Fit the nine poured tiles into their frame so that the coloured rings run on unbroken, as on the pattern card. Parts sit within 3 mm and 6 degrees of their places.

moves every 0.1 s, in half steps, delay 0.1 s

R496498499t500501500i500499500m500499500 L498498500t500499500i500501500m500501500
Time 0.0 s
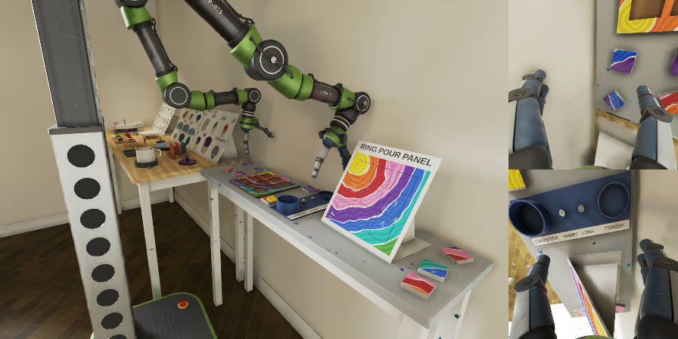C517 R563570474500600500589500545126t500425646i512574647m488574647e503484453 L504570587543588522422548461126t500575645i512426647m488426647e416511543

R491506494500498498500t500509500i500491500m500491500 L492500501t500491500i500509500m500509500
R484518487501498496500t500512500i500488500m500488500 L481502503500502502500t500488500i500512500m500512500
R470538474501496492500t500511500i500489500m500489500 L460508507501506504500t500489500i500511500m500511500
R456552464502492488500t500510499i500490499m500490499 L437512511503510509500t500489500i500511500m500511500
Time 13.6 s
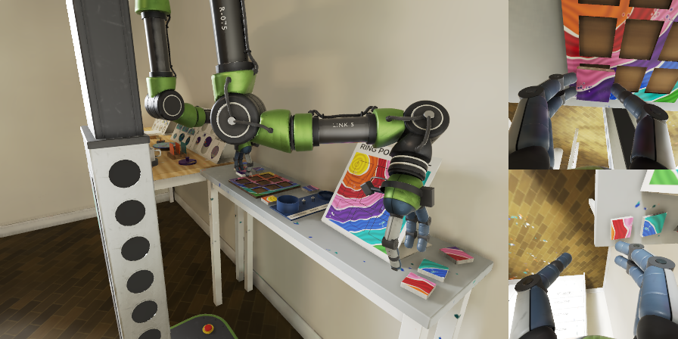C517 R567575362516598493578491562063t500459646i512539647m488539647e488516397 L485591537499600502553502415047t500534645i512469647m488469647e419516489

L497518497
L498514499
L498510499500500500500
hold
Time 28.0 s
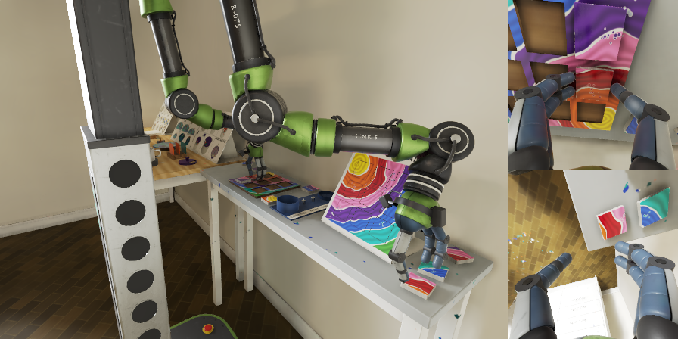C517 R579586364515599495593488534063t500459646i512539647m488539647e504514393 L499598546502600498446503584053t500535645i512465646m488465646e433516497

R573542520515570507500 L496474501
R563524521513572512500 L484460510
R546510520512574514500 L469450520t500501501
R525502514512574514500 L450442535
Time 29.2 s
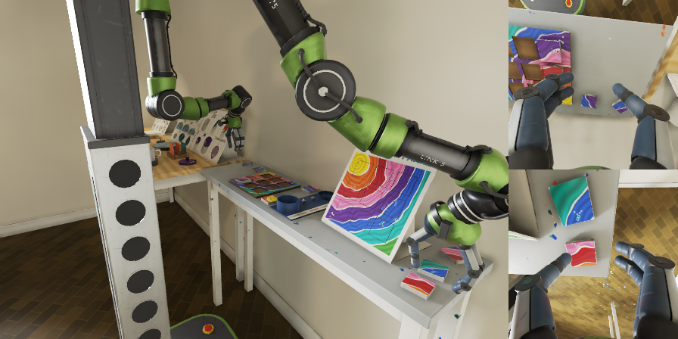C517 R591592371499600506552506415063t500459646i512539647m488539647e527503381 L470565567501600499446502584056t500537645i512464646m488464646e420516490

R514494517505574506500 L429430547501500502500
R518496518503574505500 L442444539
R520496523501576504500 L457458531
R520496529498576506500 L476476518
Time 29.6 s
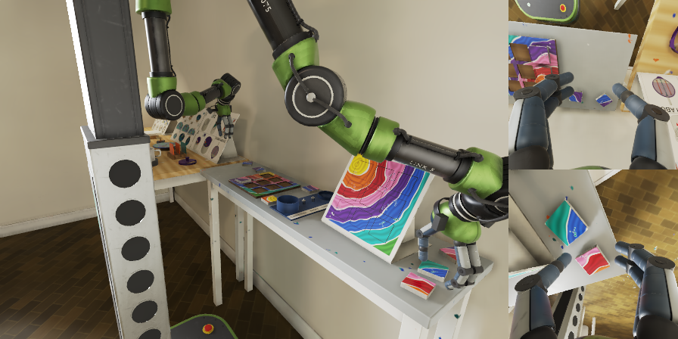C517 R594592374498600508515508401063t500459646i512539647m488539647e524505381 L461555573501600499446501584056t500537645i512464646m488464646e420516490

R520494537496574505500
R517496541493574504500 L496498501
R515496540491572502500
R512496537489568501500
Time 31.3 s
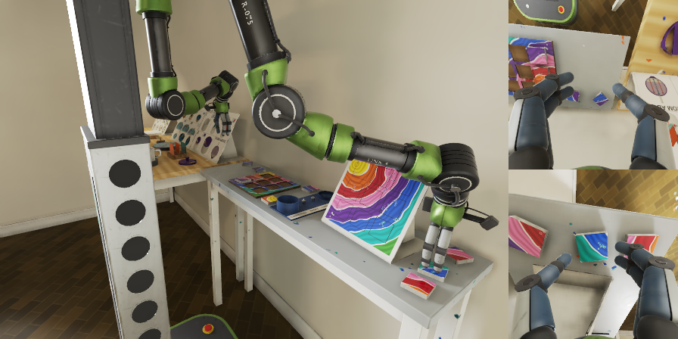C517 R601595386499600499430498429063t500459646i512539647m488539647e509512392 L459553575500600500446500584056t500537645i512464646m488464646e421516491

R498532499
R498522499
R498514499
hold
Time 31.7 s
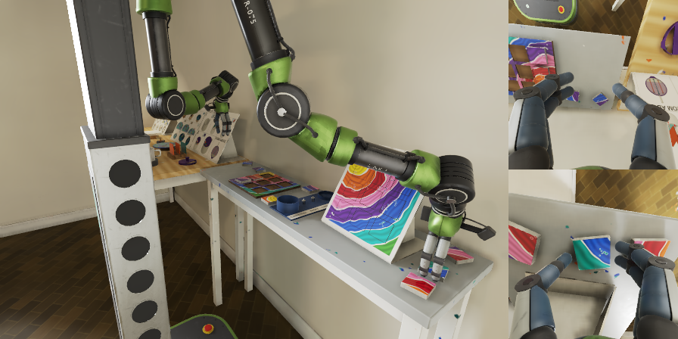C517 R601600386499600499430498428063t500459646i512539647m488539647e511511392 L459553575500600500446500584056t500537645i512464646m488464646e421516491

hold
hold
Rt500505500i500495500m500495500
hold
Ri500495500m500495500
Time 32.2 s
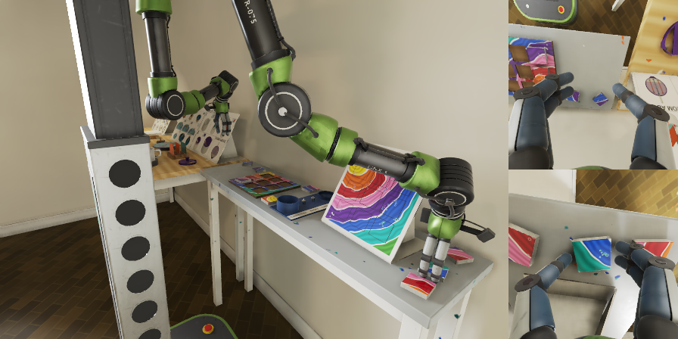C517 R601600386499600499430498428060t500461646i512538647m488538647e511511392 L459553575500600500446500584056t500537645i512464646m488464646e421516491

Rt500505500i500495500m500495500
Rt500505500i500495500m500495500
Rt500505500i500495500m500495500
Rt500505500i500494500m500494500
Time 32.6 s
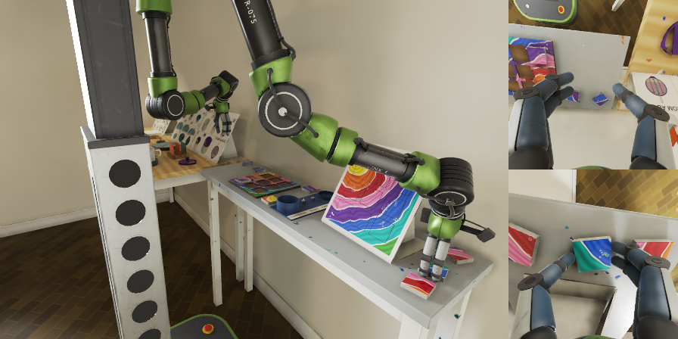C517 R601600386499600499430499428050t500465646i512532647m488532647e511511392 L459553575500600500446500584056t500537645i512464646m488464646e421516491

Rt500503499i500498499m500498499
Rt500507499i500496499m500496499
Rt500511498i500493498m500493498
R498492499t500511498
R498480499t500511498i500492499m500492499
R490470493500496500500
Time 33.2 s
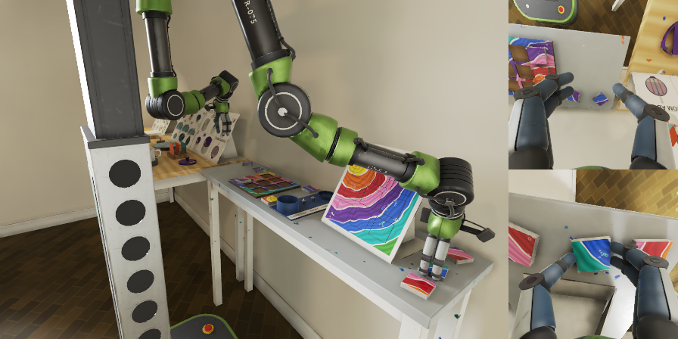C517 R601600386499600499430498428048t500467645i512531647m488531647e511511392 L459553575500600500446500584056t500537645i512464646m488464646e421516491

R477464480502488499500
R452464465502478499500
R432464450505466497500
R408468451504454499500
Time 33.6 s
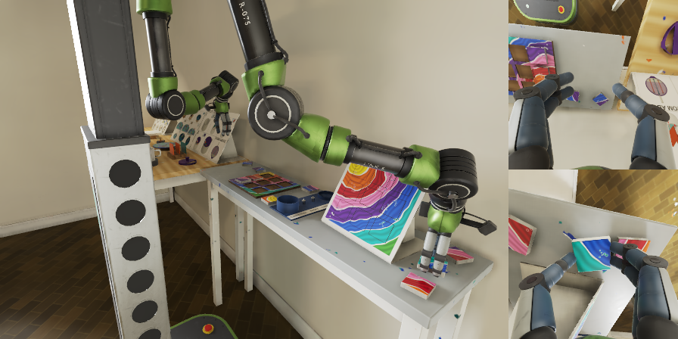C517 R594593381500600500439500421048t500467645i512531647m488531647e504513391 L459553575500600500446500584056t500537645i512464646m488464646e421516491

R394468464505442497500
R390474498502436499500
R394482539502434499500 L498500501
R404492575500434500500
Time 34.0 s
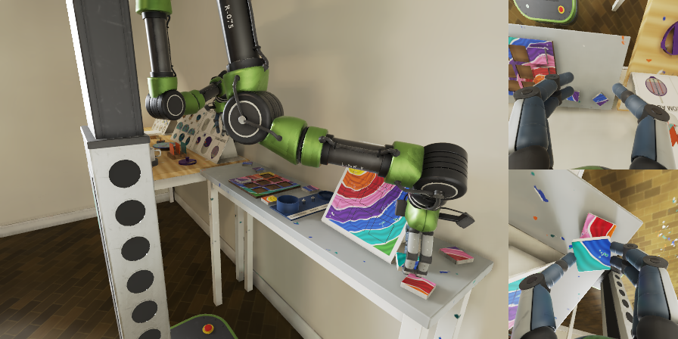C517 R578589378502600502467503406048t500467645i512531647m488531647e495515392 L459553575500600500446500584056t500537645i512464646m488464646e421516491

R414498597498436499500
R422500606498438499500
R429502610498440501500
R433500611499442502500
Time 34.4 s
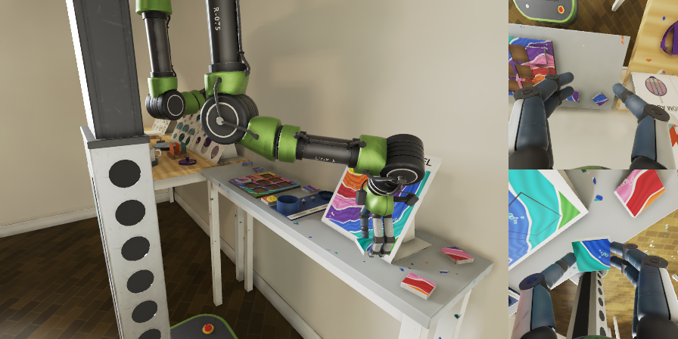C517 R563589395502600501505501400048t500467645i512531647m488531647e483516398 L459553575500600500446500584056t500537645i512464646m488464646e421516491

R435498612499444502500
R437496612500444500500
R438494615500444500500
R438492615500444500500
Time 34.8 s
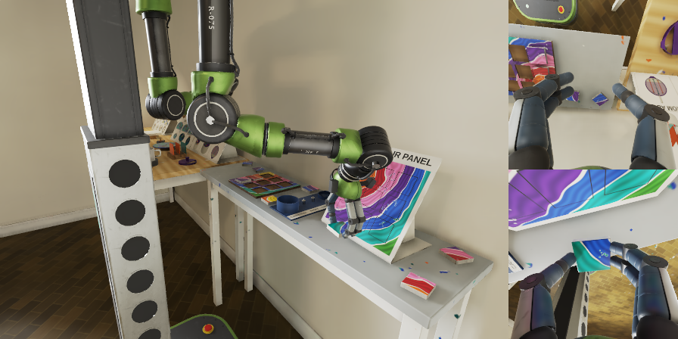C517 R551588417501600500543499410048t500467645i512531647m488531647e473516398 L459553575500600500446500584056t500537645i512464646m488464646e421516491

R438490615502444501500
R437488612502442501500
R437486612501442502500
R437486612501442502500
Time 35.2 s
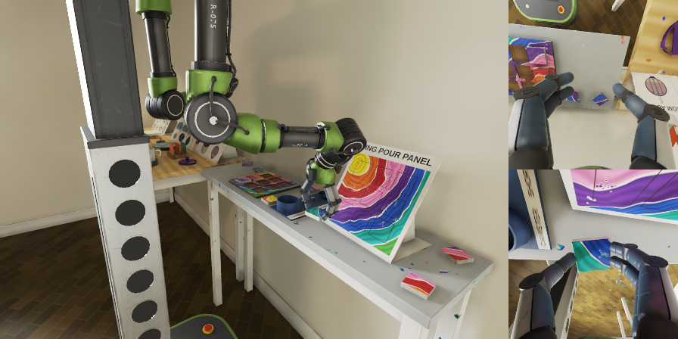C517 R542587435501600500568499427048t500467645i512531647m488531647e472516396 L459553575500600500446500584056t500537645i512464646m488464646e421516491

R438486615501444502500
R436488614502444501500
R436488614502444501500
R436492614502442501500
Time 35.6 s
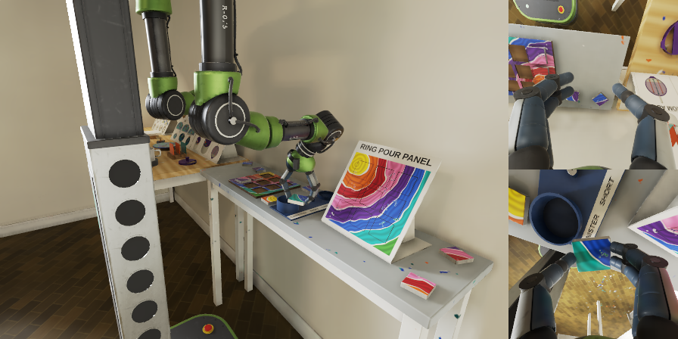C517 R531585455501600499589499455048t500467645i512531647m488531647e477516395 L459553575500600500446500584056t500537645i512464646m488464646e421516491

R436494614501442502500
R436498614501442502500
R437502617502440501500
R437508617502440501500
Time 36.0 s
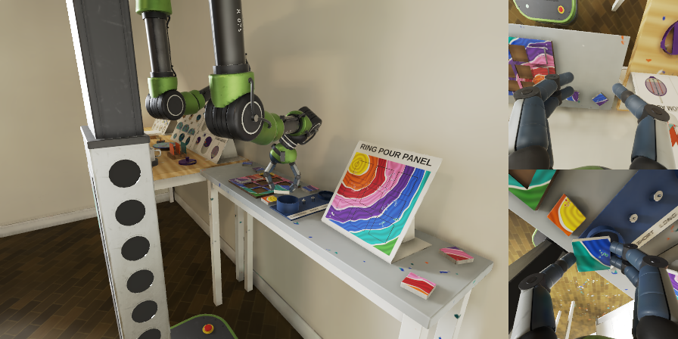C517 R518584478501600499600499494048t500467645i512531647m488531647e487516407 L459553575500600500446500584056t500537645i512464646m488464646e421516491

R438512615502438501500
R439516611502438501500
R442518608502438501500
R448518595500444500500
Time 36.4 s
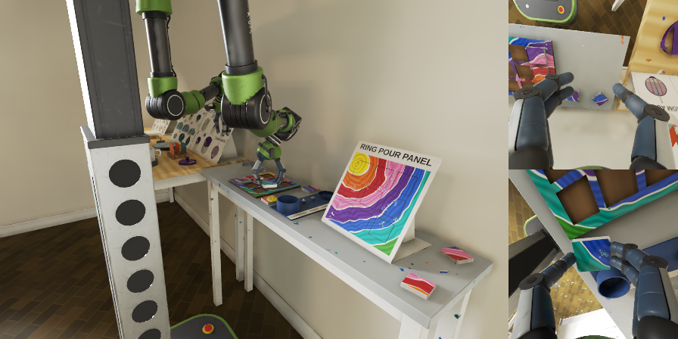C517 R508587498501600500595499532048t500467645i512531647m488531647e492512426 L459553575500600500446500584056t500537645i512464646m488464646e421516491

R458514577500454500500
R470514551502468501500
R483520528502482501500
R493522510
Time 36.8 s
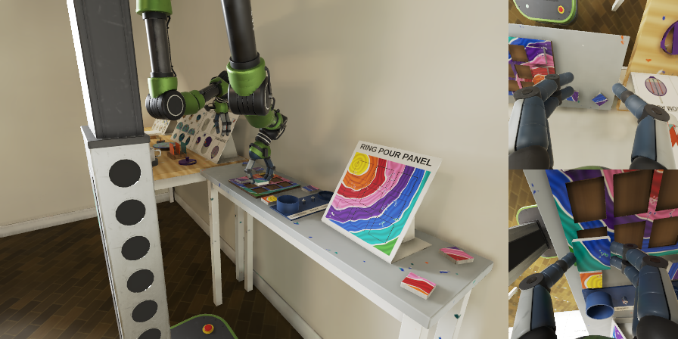C517 R502591510501600500585499552048t500467645i512531647m488531647e493506440 L459553576500600499446501584056t500537645i512464646m488464646e421516491

R498520501
R499514498
R499508498
R501504498
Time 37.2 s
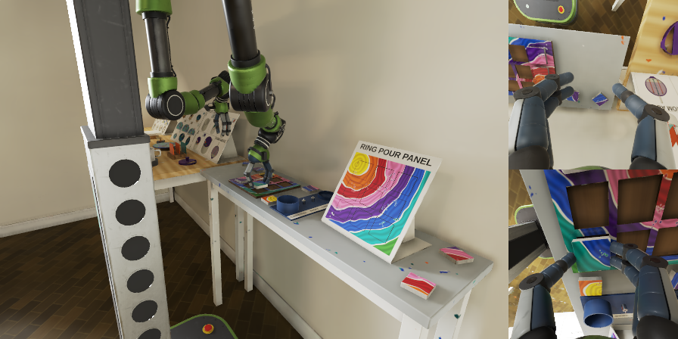C517 R502594510501600500585499553048t500467645i512531647m488531647e494505442 L459553575500600500446500584056t500537645i512464646m488464646e421516491

R501502498
hold
hold
hold
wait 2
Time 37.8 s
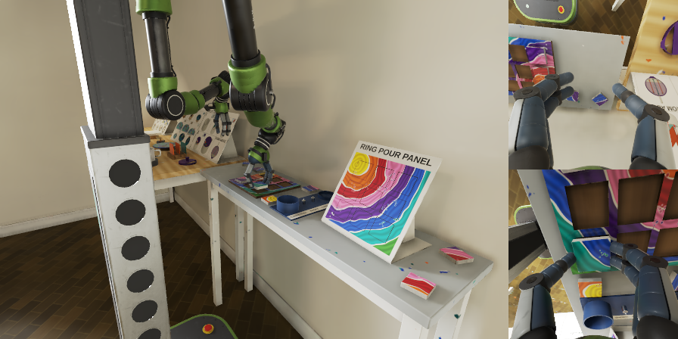C517 R502594510501600501585499553048t500467645i512531647m488531647e494504443 L459553575500600499446501584056t500537645i512464646m488464646e421516491

R499498496
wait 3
R504506495500498500500
R506512494
R506516494500498500500
R501514496
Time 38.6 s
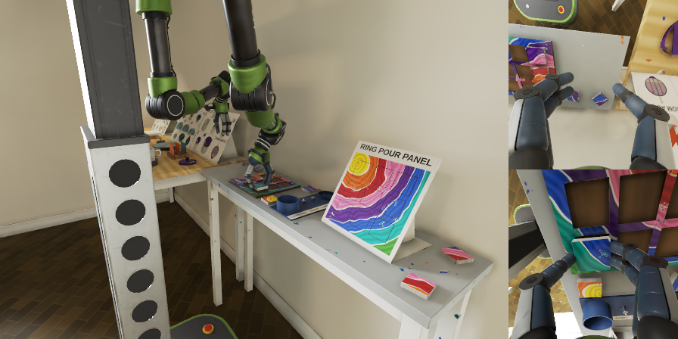C517 R503596509501600500584499554048t500467645i512531647m488531647e495504443 L459553575500600500446501584056t500537645i512464646m488464646e421516491

R499510498
R498506499
hold
hold
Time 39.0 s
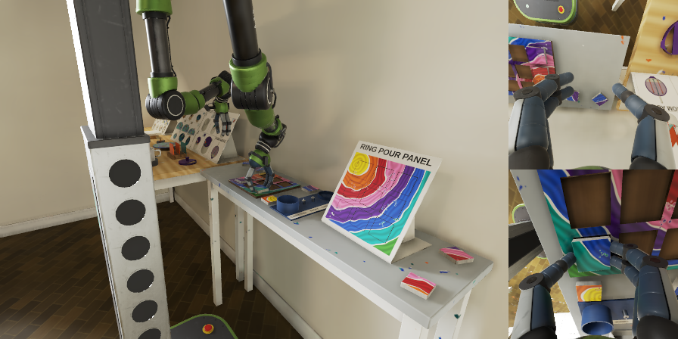C517 R503598509501600500584499554047t500467645i512531647m488531647e495503444 L459553575500600499446501584056t500537645i512464646m488464646e421516491

hold
R501498498
hold
hold
hold
R499500498
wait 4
Rt500505499i500495499m500495499
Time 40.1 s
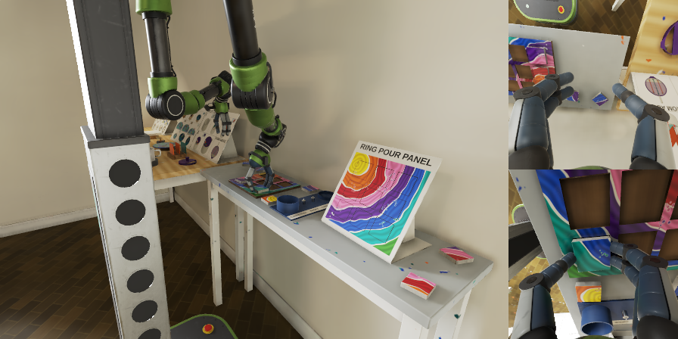C517 R503598510501600500584499554049t500466645i512532647m488532647e495503445 L459553575500600499446501584056t500537645i512464646m488464646e421516491

Rt500501500i500500501m500499500
Rt500498500i500502500m500502500
Rt500497500i500503500m500503500
Rt500497500i500504500m500504500
hold
Rt500498500i500503500
Rt500498500i500503500m500502500
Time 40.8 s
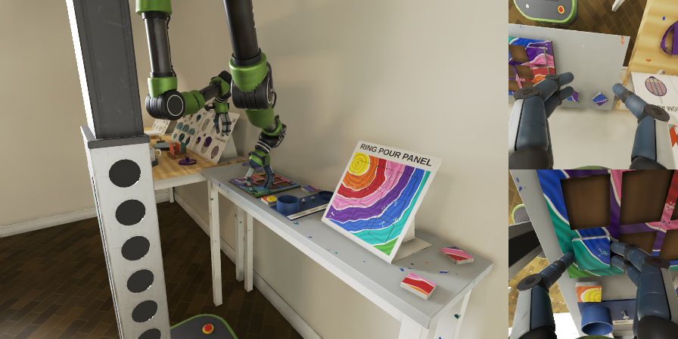C517 R503598510501600500584499554055t500463645i512535647m488535647e495503445 L459553575500600499446501584056t500537645i512464646m488464646e421516491

R501494498
R501482498
R505472491500504500500t500501500
R511466476500512500500t500501500
R524468455502524501500
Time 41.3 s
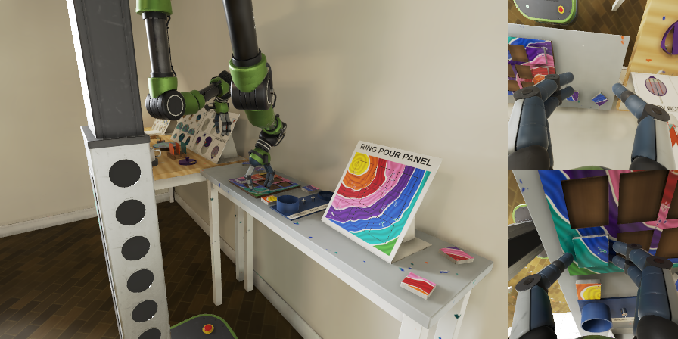C517 R503595509501600500585499553057t500462645i512536647m488536647e494505441 L459553575500600499446501584056t500537645i512464646m488464646e421516491

R537472434502538501500i500499500
R549472415502550501500
R557468400502558501500
R562464393502564501500
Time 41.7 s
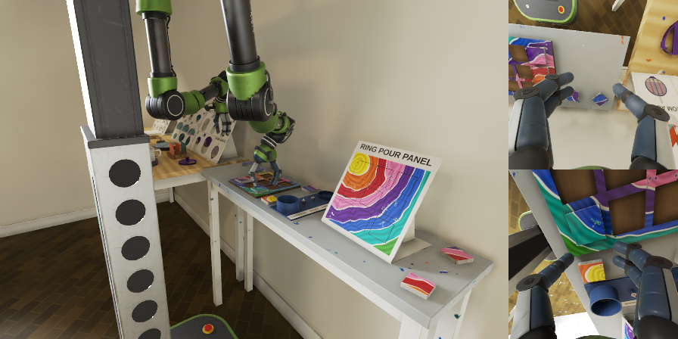C517 R509590500501600501593499536057t500463645i512536647m488536647e493511428 L459553575500600499446501584056t500537645i512464646m488464646e421516491

R565462390502568501500
R565464388502568501500
R568466387502568501500
R568468387502568501500
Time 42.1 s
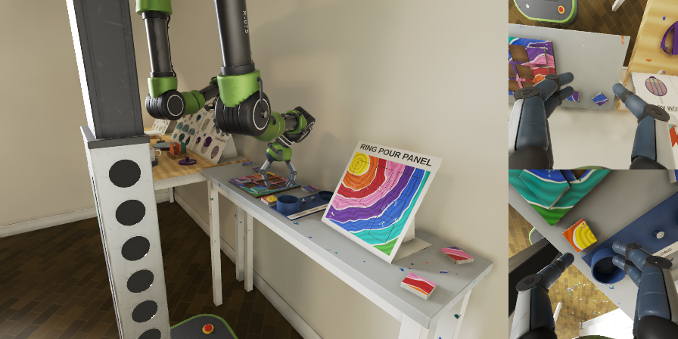C517 R520584481501600502600499496056t500463645i512536647m488536647e488516409 L459553575500600499446501584056t500537645i512464646m488464646e421516491

R567468389502568501500
R565470388502568501500
R567470389502568501500
R568470387502570501500
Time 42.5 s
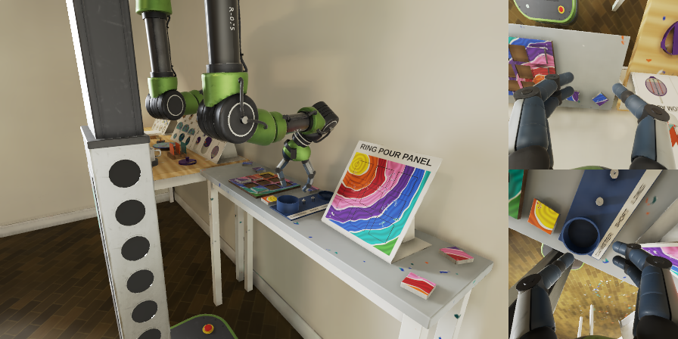C517 R533578459501600504588501452056t500463645i512536647m488536647e478516396 L459553575500600499446501584056t500537645i512464646m488464646e421516491

R568470387502570501500
R568470387501570502500
R569470389501568502500
R569470389501568502500
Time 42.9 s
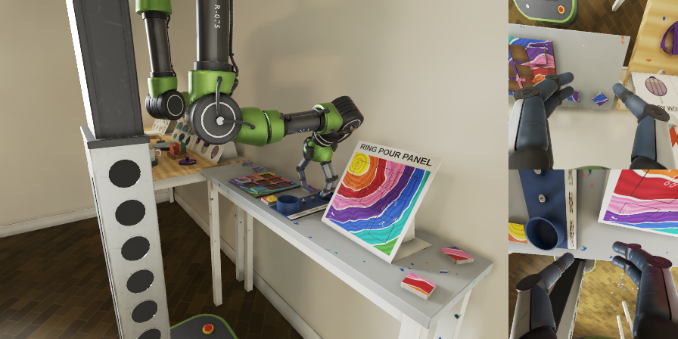C517 R545572439501600506560504420056t500463645i512536647m488536647e473516396 L459553575500600500446501584056t500537645i512464646m488464646e421516491

R571472390501568502500
R571470390501570502500
R573470390501570504500
R575470391501572504500
